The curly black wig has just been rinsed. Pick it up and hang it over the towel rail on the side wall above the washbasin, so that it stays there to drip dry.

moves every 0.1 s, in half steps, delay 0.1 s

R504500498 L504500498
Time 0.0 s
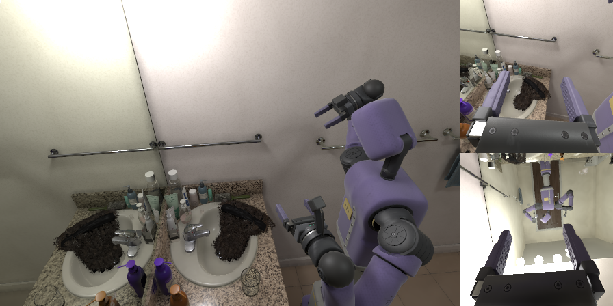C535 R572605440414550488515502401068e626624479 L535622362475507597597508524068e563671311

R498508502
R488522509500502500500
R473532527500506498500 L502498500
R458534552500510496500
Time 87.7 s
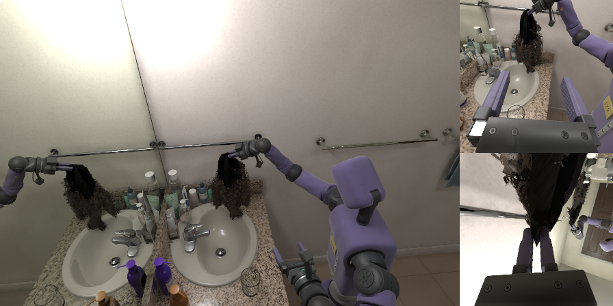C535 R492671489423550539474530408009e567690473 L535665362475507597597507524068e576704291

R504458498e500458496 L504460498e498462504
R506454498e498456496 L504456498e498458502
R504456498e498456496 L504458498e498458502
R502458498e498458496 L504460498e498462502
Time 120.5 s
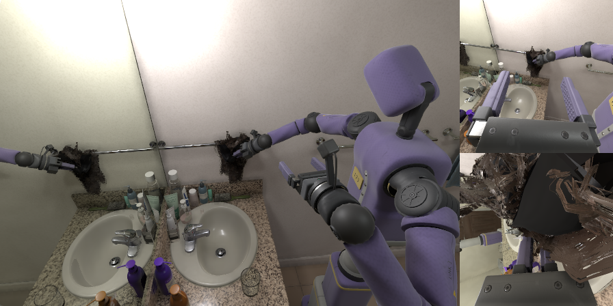C535 R499682501428561533569569523008e583627476 L535589362475507597597507524068e579625292

hold
hold
hold
hold
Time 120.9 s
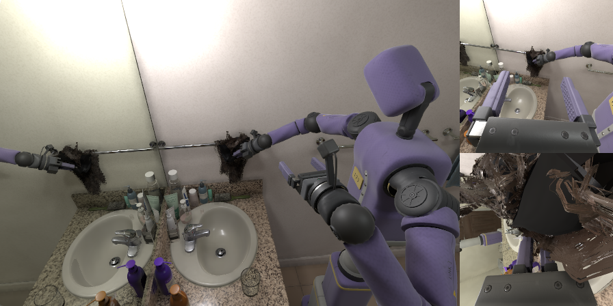C535 R499682501428561533569569523008e583627476 L535589362475507597597507524068e579625292

hold
hold
hold
hold
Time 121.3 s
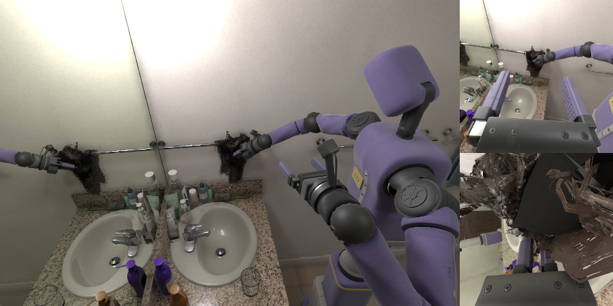C535 R499682501428561533569569523008e583627476 L535589362475507597597507524068e579625292

hold
hold
hold
hold
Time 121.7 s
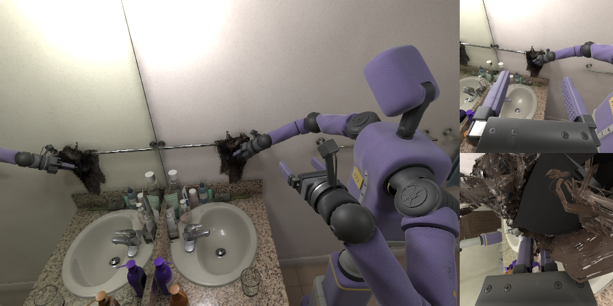C535 R499682501428561533569569523008e583627476 L535589362475507597597507524068e579625292

hold
hold
hold
hold
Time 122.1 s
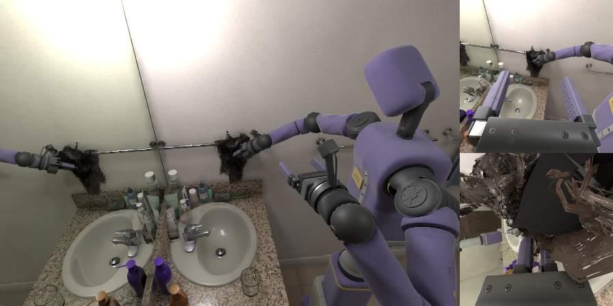C535 R499682501428561533569569523008e583627476 L535589362475507597597507524068e579625292

hold
R504500504
R505502512
R503500516
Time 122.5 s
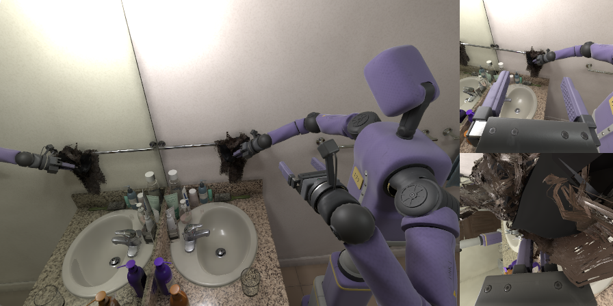C535 R499682502428561533569569523008e583627476 L535589362475507597597507524068e579625292

R503500518
R503500518
R503500516
hold
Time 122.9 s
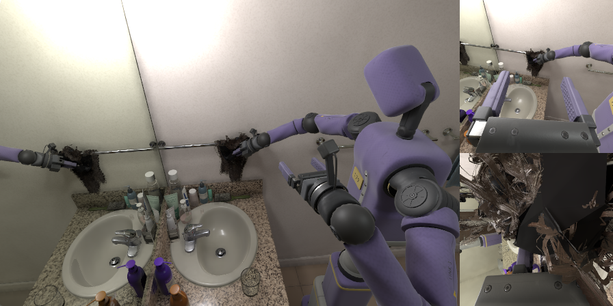C535 R499683506428561533569569523008e580627475 L535589362475507597597507524068e579625292

hold
hold
hold
hold
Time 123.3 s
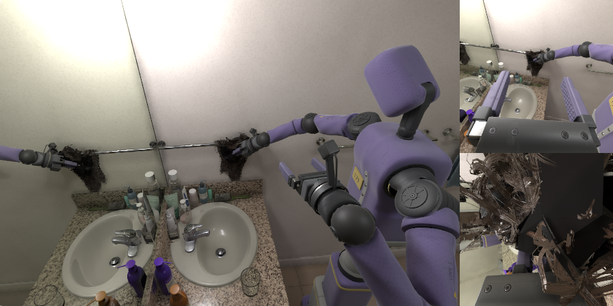C535 R499683506428561533569569523008e580626475 L535589361475507597597507524068e579625292

hold
hold
hold
hold
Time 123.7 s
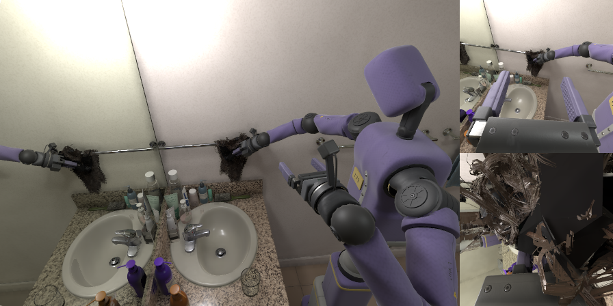C535 R499683506428561533569569523008e580626475 L535589361475507597597507524068e579625292

hold
hold
hold
hold
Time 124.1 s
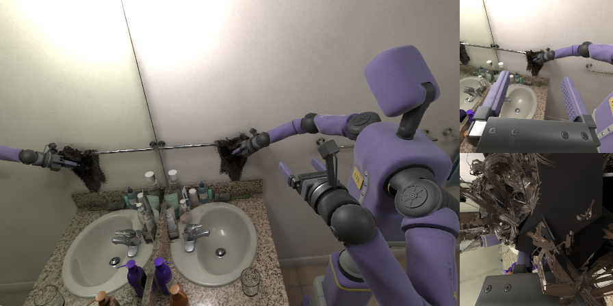C535 R499683506428561533569569523008e580626475 L535589362475507597597507524068e579625292

hold
hold
hold
hold
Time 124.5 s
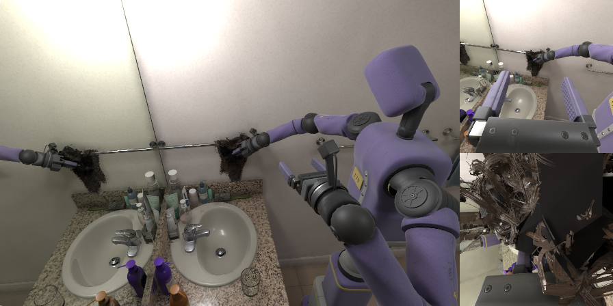C535 R499683506428561533569569523008e580626475 L535589361475507597597507524068e579625292

hold
hold
hold
hold
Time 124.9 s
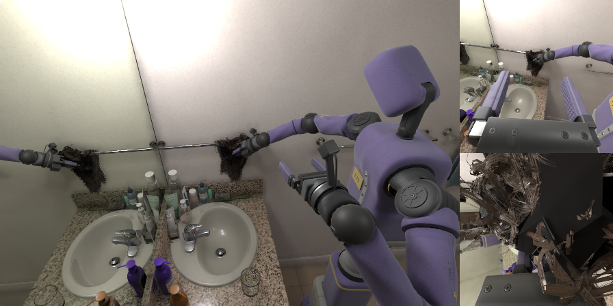C535 R499683506428561533569569523008e580626475 L535589362475507597597507524068e579625292

hold
hold
hold
hold
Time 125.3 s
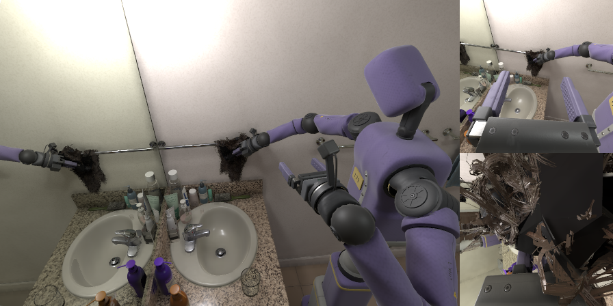C535 R499683506428561533569569523008e580626475 L535589361475507597597507524068e579625292

hold
hold
R506498502502500500520
hold
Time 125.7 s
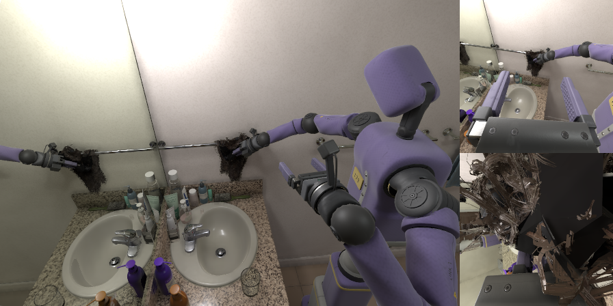C535 R499683506428561533569569523008e580626475 L535589361475507597597507524068e579625292

hold
hold
R506498496
R509498486
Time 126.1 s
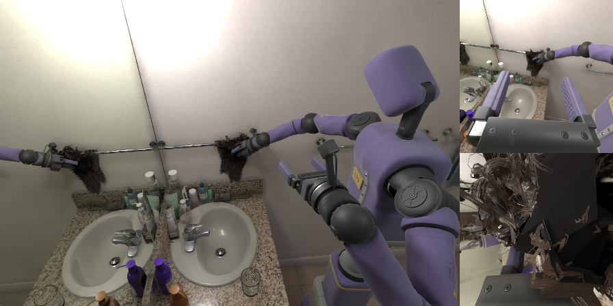C535 R499683507428561533569568524028e580627475 L535589362475507597597507524068e579625292

R515498473498500498503
R520498461
R526496451498500500518
R535494438494500502500
